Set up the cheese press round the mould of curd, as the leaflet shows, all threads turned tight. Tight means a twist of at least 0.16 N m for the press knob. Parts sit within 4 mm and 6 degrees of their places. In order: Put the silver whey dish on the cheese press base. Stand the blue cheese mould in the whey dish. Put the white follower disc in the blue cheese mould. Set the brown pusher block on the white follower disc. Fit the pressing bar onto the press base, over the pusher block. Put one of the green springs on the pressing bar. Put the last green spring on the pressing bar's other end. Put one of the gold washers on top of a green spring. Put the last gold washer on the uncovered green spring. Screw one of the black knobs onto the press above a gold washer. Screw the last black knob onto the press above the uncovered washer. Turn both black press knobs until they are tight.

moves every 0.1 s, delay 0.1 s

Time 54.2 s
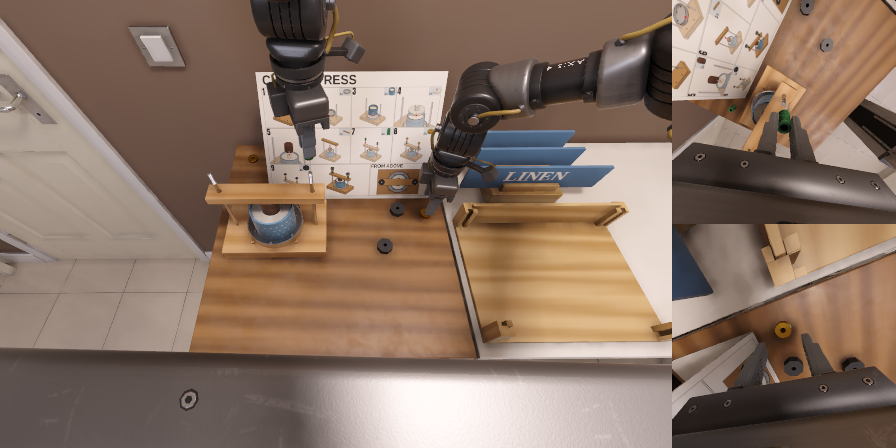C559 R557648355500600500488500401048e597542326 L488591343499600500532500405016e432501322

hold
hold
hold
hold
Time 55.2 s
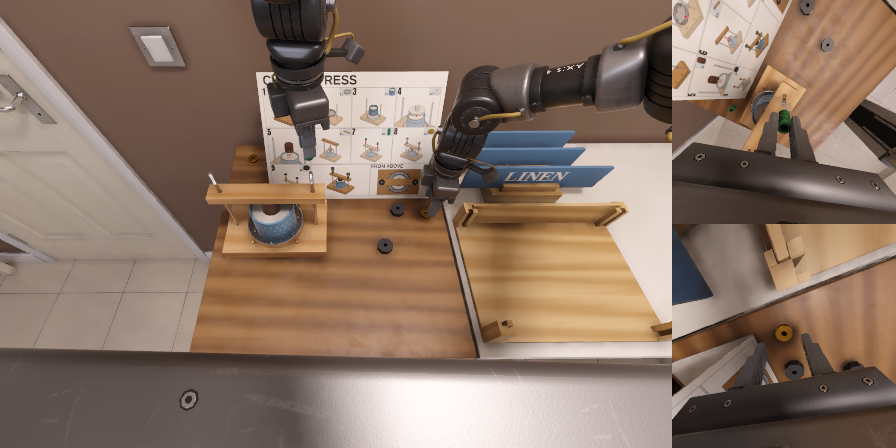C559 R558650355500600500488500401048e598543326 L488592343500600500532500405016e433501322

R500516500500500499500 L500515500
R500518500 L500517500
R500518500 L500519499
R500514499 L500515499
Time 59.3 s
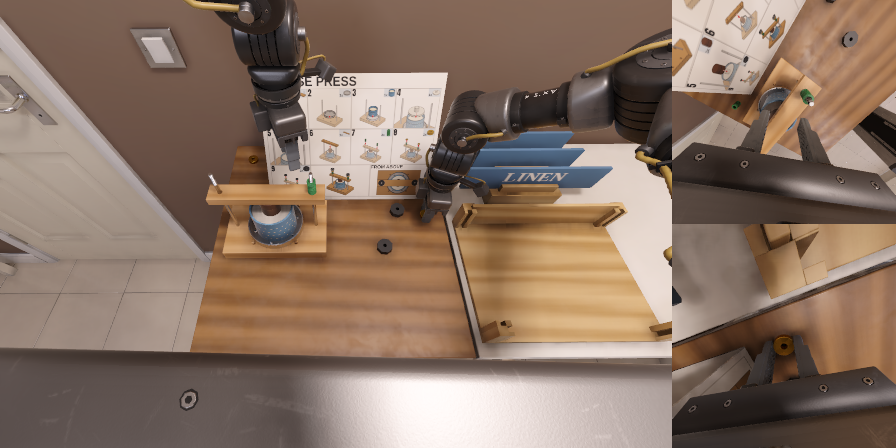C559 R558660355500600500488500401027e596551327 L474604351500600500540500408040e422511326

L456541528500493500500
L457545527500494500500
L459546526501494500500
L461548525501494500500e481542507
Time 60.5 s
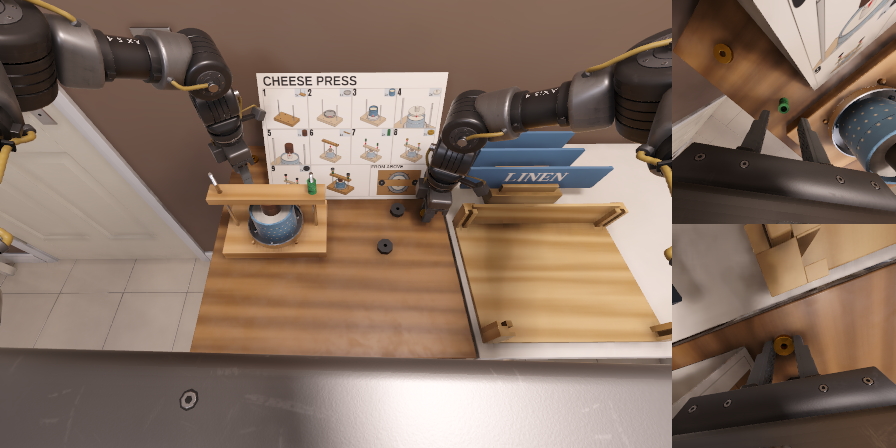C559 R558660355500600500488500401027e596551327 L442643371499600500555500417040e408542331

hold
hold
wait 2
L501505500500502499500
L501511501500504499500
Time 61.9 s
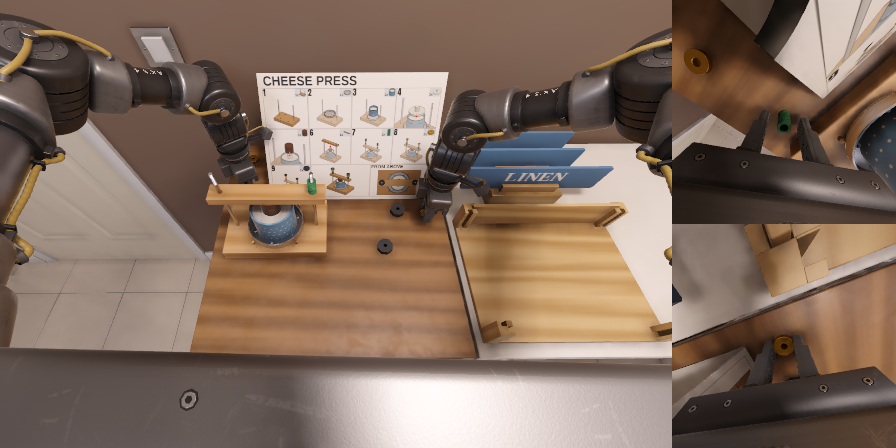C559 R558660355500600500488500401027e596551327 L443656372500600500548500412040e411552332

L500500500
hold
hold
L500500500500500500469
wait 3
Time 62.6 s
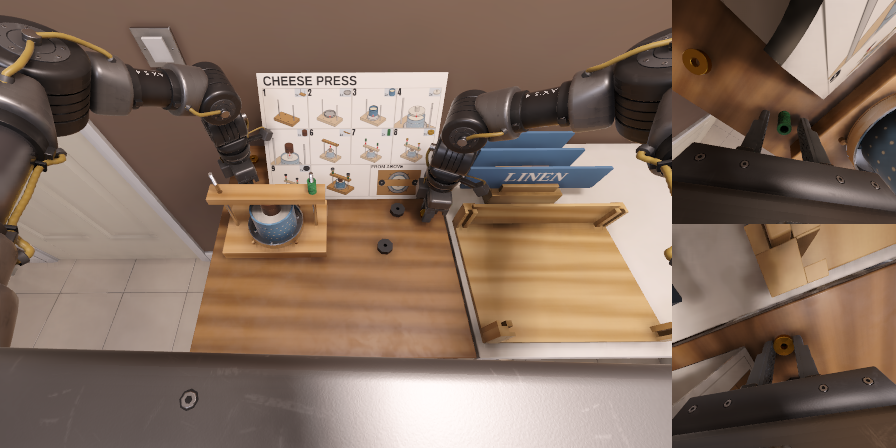C559 R558660355501600500488500401027e596551327 L443657372500600500548500412038e411552332

hold
hold
hold
L500499500500500500493
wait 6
L500492499
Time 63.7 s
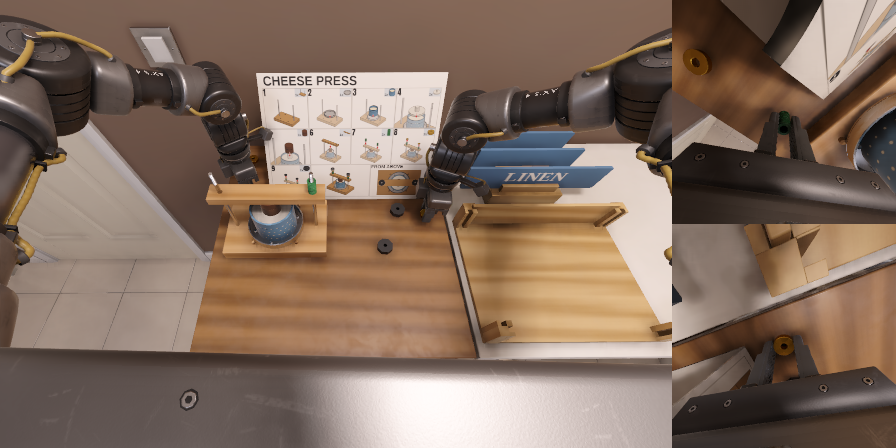C559 R558660355500600500488500401027e596551327 L443656372500600500548500412016e411552332

L500483499
L500470499e494478498
L500462496e492470497
L499450492e488461494
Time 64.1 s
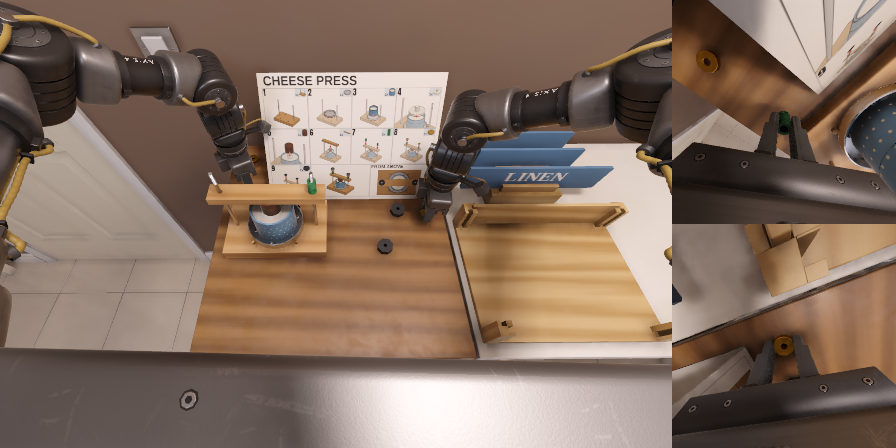C559 R558660355501600500488500401027e596550327 L443649372500600500548500412016e410548331

L499443486
L499439482
L498440478
L498441474
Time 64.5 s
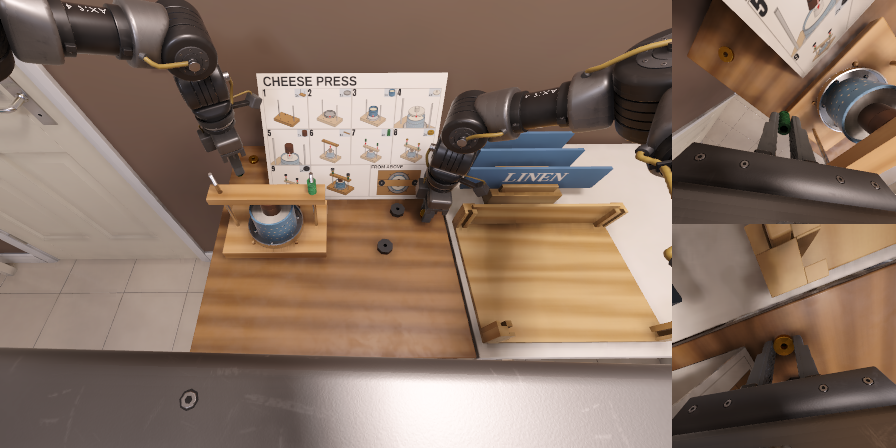C559 R558660355500600500488500401027e596551327 L443628367500600501548501412016e404533328

L498442471e481459480
L497444468
L497447467
L498455467e487464477
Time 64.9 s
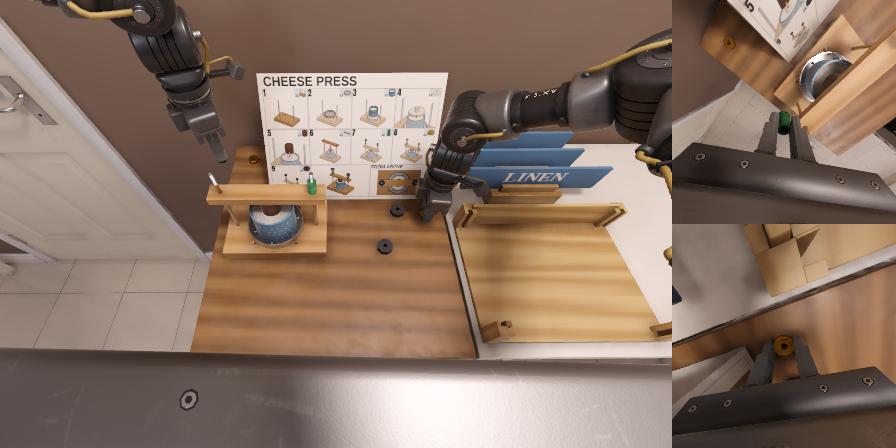C559 R558660355500600500488500401027e596551327 L442606355500600501548501412016e396518321

L498464470e491466478
L498475475e493475482
L499484480
L499493488
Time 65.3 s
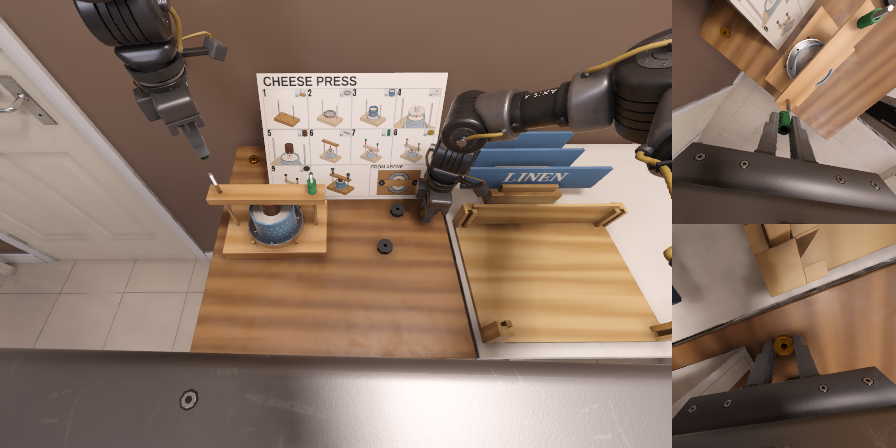C559 R558660355500600500488500401027e595551327 L441593345500600501548500412016e392506313

hold
L500500500
hold
hold
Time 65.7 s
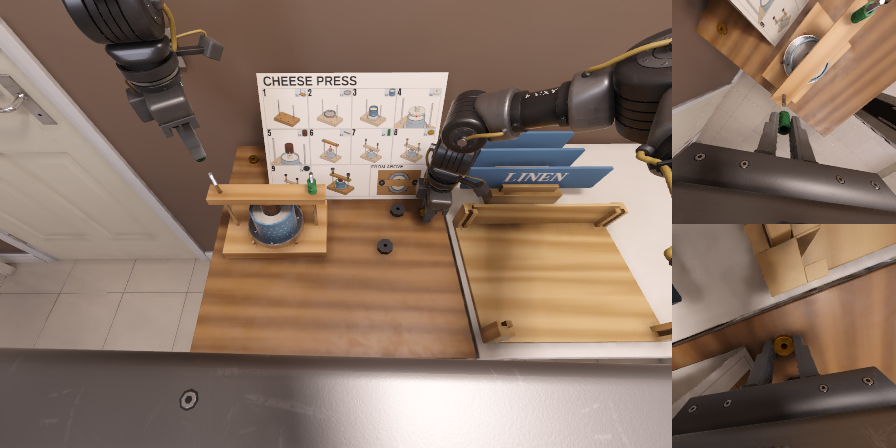C559 R558660355501600500488500401027e596551327 L441592343500600500548500412016e391504311

hold
hold
L500504500
L500509500
L500513500
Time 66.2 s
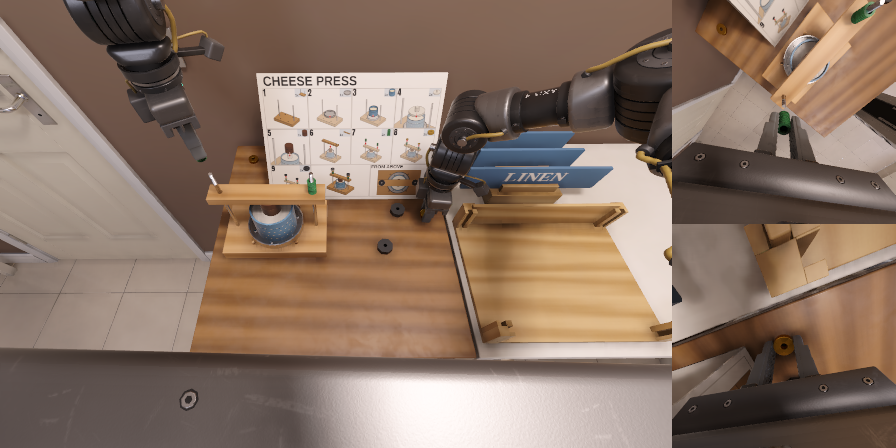C559 R558660355500600500488500401027e596551327 L441593343500600500548500412016e391505311

L500515500
L500517499
L500518499
L500515499
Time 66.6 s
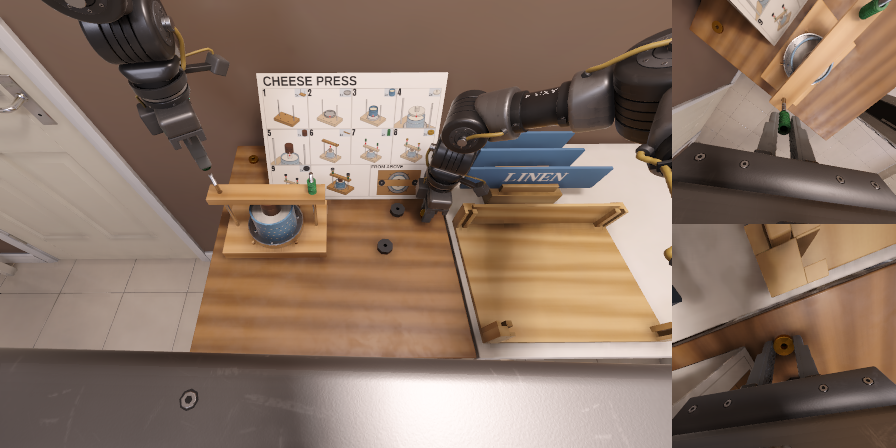C559 R558660355500600500488500401027e596551327 L441599343500600500548500412016e391508313

L500511500
L500507500
L500504500
hold
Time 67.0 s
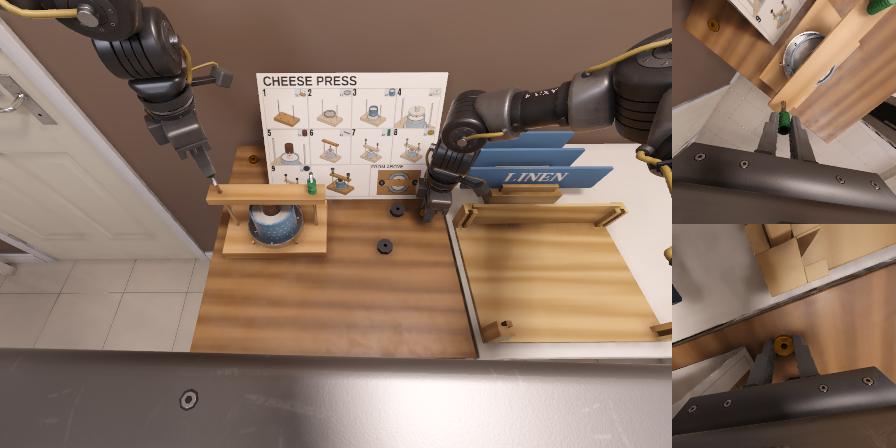C559 R558660355500600500488500401027e596551327 L441603343500600500548500412016e390511315

hold
hold
L500505499
L500511499
L500518500
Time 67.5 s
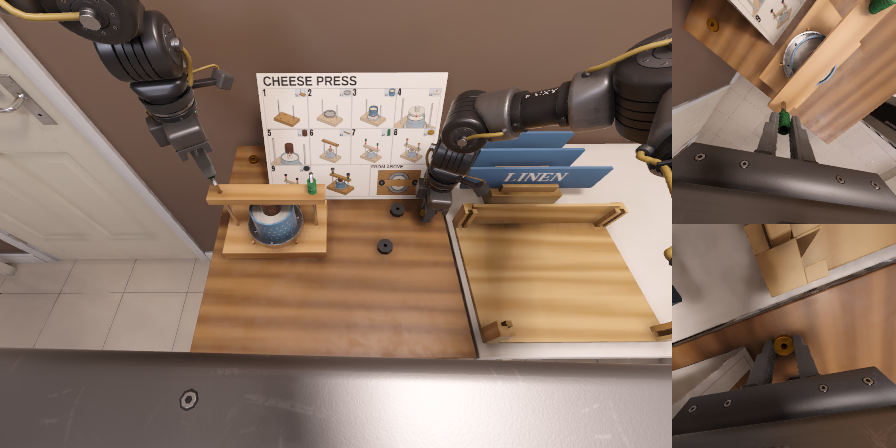C559 R558660355500600500488500401027e596551327 L441604343500600500548500412016e390512315

L500520500e501511506
L500522500e502511506
L500521500e502512506
L500517500e501511505
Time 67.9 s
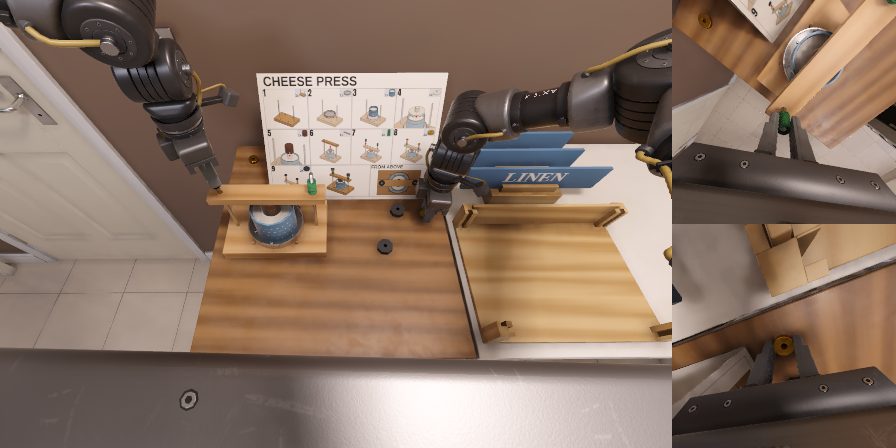C559 R558660355500600500488500401027e596551327 L441612343500600500548500412016e391516317

L500512500e500508503
L500506500e499503501
hold
hold
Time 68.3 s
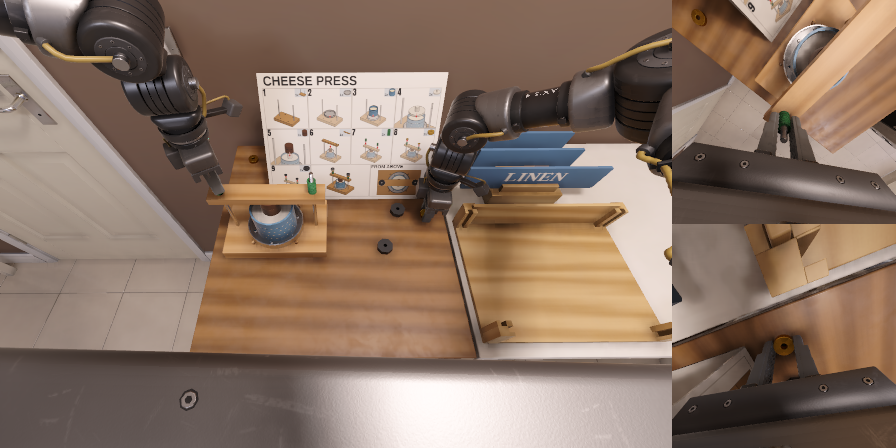C559 R558660355500600500488500401027e596551327 L441616343500600500548500412016e391519319

hold
R500492500 L500500499500500500532
R500482500
R496470499
R490462498 L500498500
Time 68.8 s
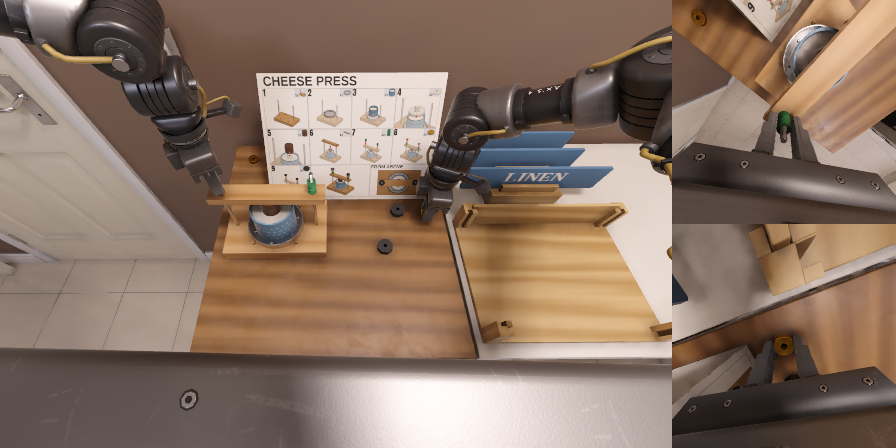C559 R558656355501600500488500401027e597547326 L441616342500600500548500412034e391520319

R478453496 L500491500
R469449495 L500482500
R460449493 L500471500500499500500
R456452492 L499466504500498499500
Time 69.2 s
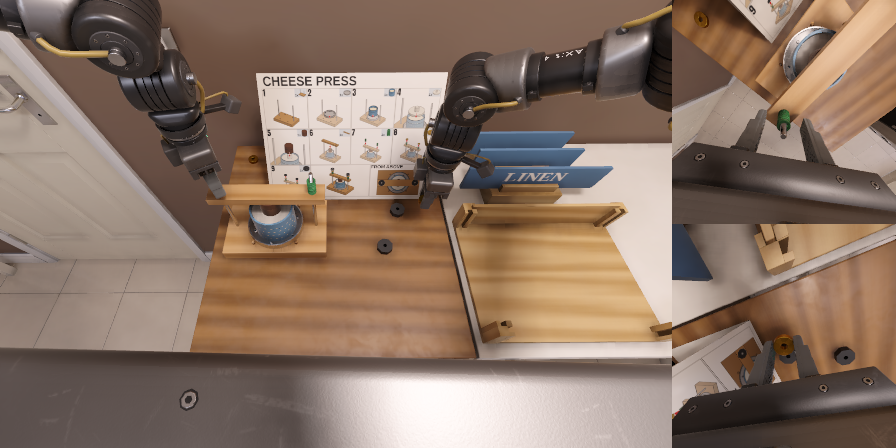C559 R549638353500600500488500401027e592535327 L441612343500600500548500412048e391516317

R452455491 L500469520503495495500
R450457492 L501480539506493490500e490497492
R448459492 L501502552508491488500
R447461492 L499523555508491488500
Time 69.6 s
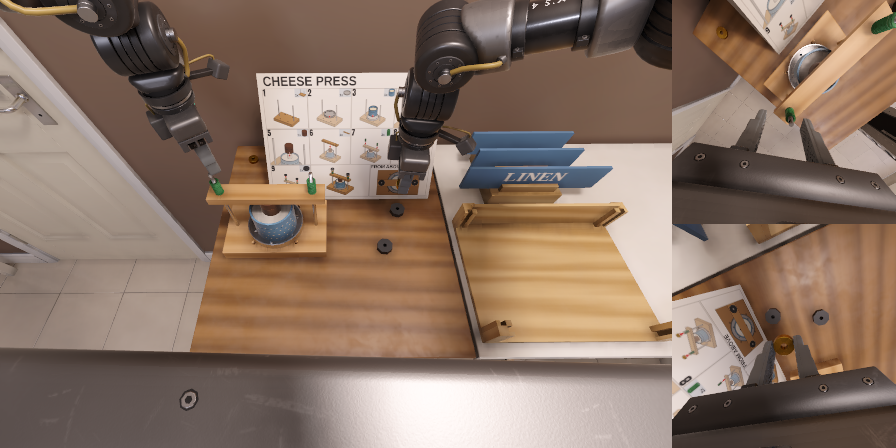C559 R533623351500600500488500401027e583526328 L441602350506600504553500415048e388513315

R447463492e456474496 L499540556508491488500
R445464492 L500547557508491489500
R444464491 L500552555508491491500
R446466490 L499553552508492493500e512544517
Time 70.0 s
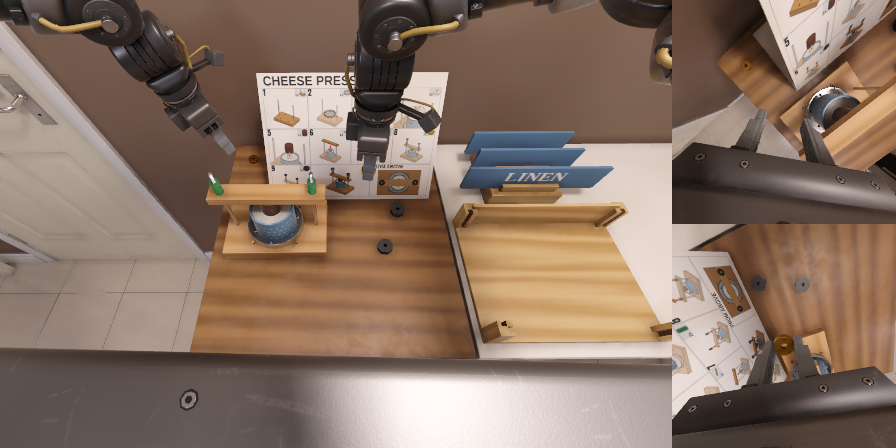C559 R513608347501600500488500401027e566517326 L441614371520597515562499422048e387526318

R452471491 L498555551505492496500e521544519
R459476492e460484487 L498554549503492498500e531542521
R468482495e467483486 L499551543501493499500
R478488497e476487488 L500543536501494500500
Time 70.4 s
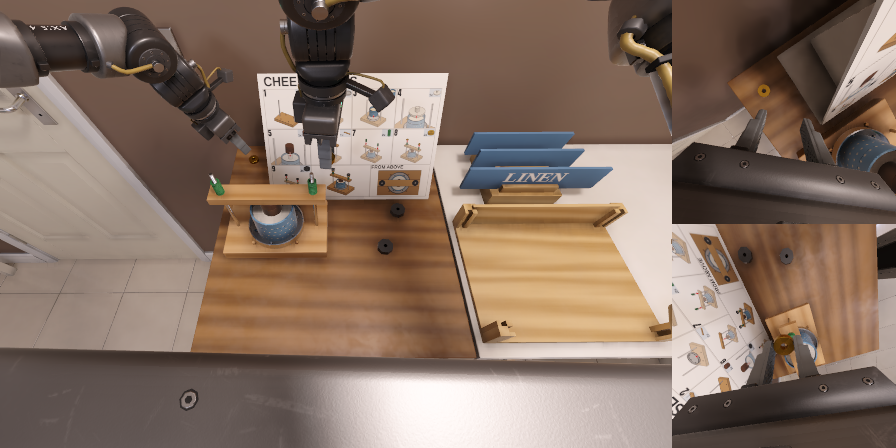C559 R494597344501600500488500401027e550510322 L441634390525594523570499429048e395542326

R489493498 L500533526501495501500
R496497498 L500523519501496501500
L500514510
hold
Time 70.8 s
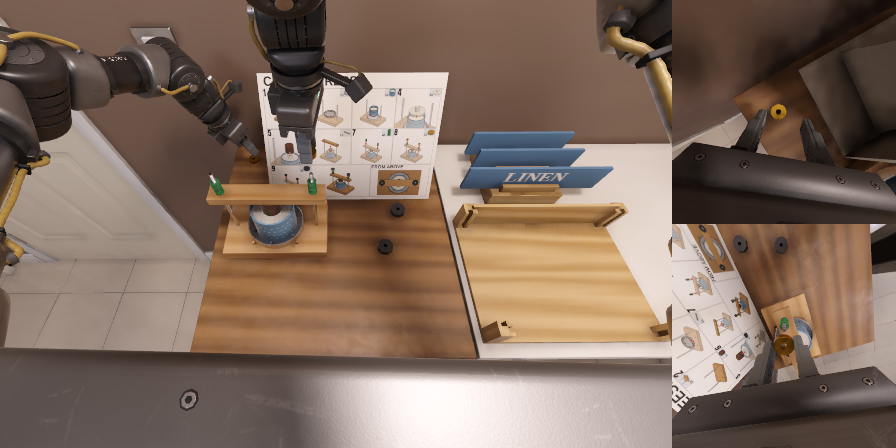C559 R488594343501600500488500401027e543507319 L440647402523594525575499434048e406554330

L500501500501500500500
hold
hold
L500500500
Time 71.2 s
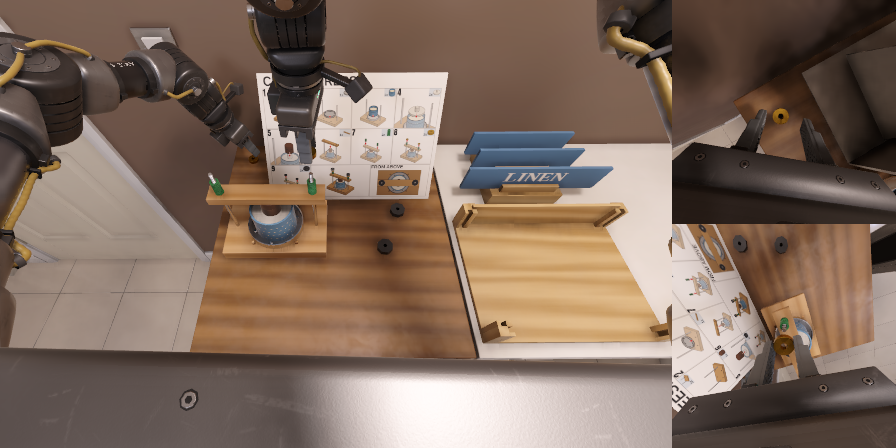C559 R488594343500600500488500401027e543507319 L440649403523594526575500434048e407555330

hold
hold
hold
hold
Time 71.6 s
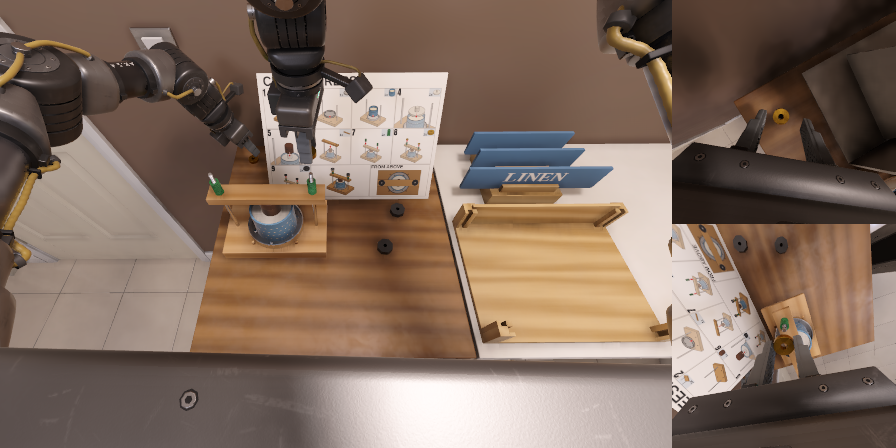C559 R488594343500600500488500401027e543507319 L440649403523594526575500434048e407555330

R500504500 L500504500
R500509500 L500509501
R501515500 L500515501
R501518499 L500517501
R501520499 L500518501
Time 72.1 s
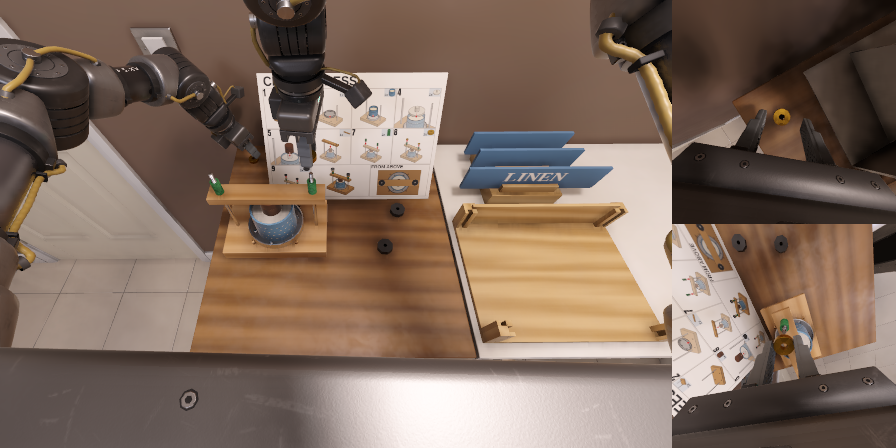C559 R488597343501600500488500401027e543509320 L440652403523594526575500434048e408558331

R500521499 L501518500
R500517500 L500514500
R500513500 L500509499
R500508500 L500503500
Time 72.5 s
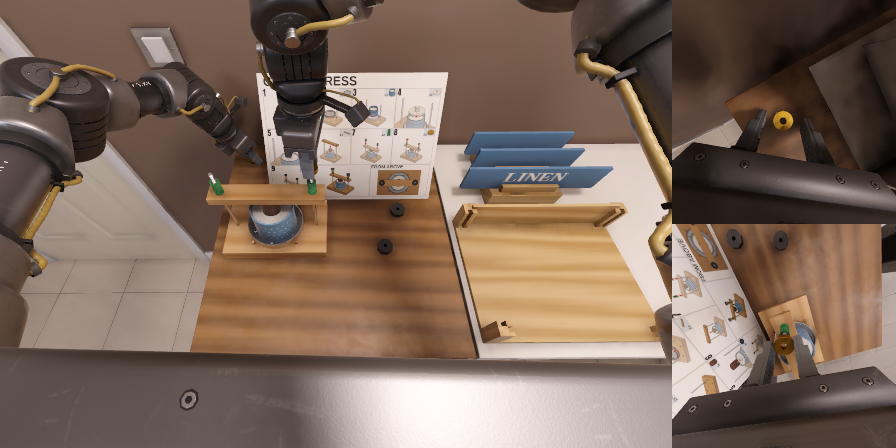C559 R488604343500600500488500401027e543513322 L440658403523594526575500434048e411563331

R500505499 L501501500
hold
hold
hold
